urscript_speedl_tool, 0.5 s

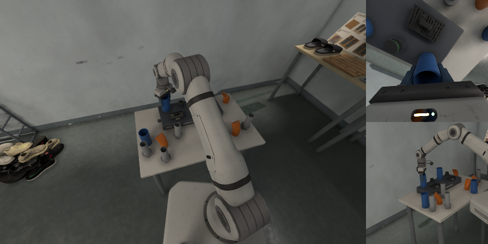R -114 633 660, 0 100 0, -64 0 -77, 55. Base. Camera 753, 0 79 62, 100 0 0

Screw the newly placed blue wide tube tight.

speedl(in_tool([0.000, 0.000, -0.004, 0.00, 0.00, -0.01]), a=5)
rq_move(98)
set_base([0.000, 0.000, 0.000])
